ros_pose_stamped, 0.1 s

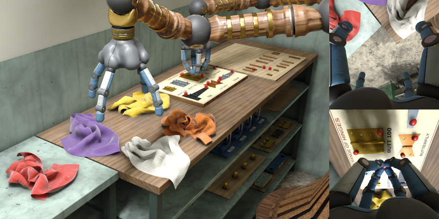R 668 17 77, -1 0 -100, -61 79 0, 7, tips 0 -13 178, 13 0 178, 1 14 178, -13 0 178. L 520 800 259, 0 0 -100, 0 -100 0, 195, tips 0 110 179, 110 0 179, 0 -110 179, -110 0 179. Base. Camera -95 1694 746, 43 -79 -43, -87 -49 2
right_pose: {position: {x: 0.6675, y: 0.0172, z: 0.0766}, orientation: {x: 0.321, y: -0.947, z: 0.000, w: 0.007}}
right_gripper: {position: 0.0069}
right_thumb: {thumb_x: 0.0000, thumb_y: -0.0127, thumb_z: 0.1780}
right_index: {index_x: 0.0133, index_y: -0.0002, index_z: 0.1779}
right_middle: {middle_x: 0.0008, middle_y: 0.0138, middle_z: 0.1782}
right_ring: {ring_x: -0.0133, ring_y: 0.0003, ring_z: 0.1781}
left_pose: {position: {x: 0.5196, y: 0.8003, z: 0.2586}, orientation: {x: -1.000, y: 0.000, z: 0.001, w: 0.000}}
left_gripper: {position: 0.1954}
left_thumb: {thumb_x: 0.0000, thumb_y: 0.1097, thumb_z: 0.1788}
left_index: {index_x: 0.1098, index_y: 0.0000, index_z: 0.1788}
left_middle: {middle_x: 0.0000, middle_y: -0.1098, middle_z: 0.1788}
left_ring: {ring_x: -0.1098, ring_y: 0.0000, ring_z: 0.1788}
base: {forward: 0.0000, left: 0.0000, turn_left: 0.000}

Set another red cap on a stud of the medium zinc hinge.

right_pose: {position: {x: 0.6887, y: 0.0424, z: 0.0595}, orientation: {x: 0.321, y: -0.947, z: -0.001, w: 0.000}}
right_gripper: {position: 0.0000}
right_thumb: {thumb_x: 0.0000, thumb_y: 0.0103, thumb_z: 0.1627}
right_index: {index_x: -0.0196, index_y: 0.0014, index_z: 0.1539}
right_middle: {middle_x: -0.0005, middle_y: -0.0203, middle_z: 0.1530}
right_ring: {ring_x: 0.0188, ring_y: -0.0013, ring_z: 0.1541}
left_pose: {position: {x: 0.5196, y: 0.8002, z: 0.2585}, orientation: {x: -1.000, y: 0.000, z: 0.001, w: 0.000}}
base: {forward: -0.0001, left: 0.0000, turn_left: 0.000}
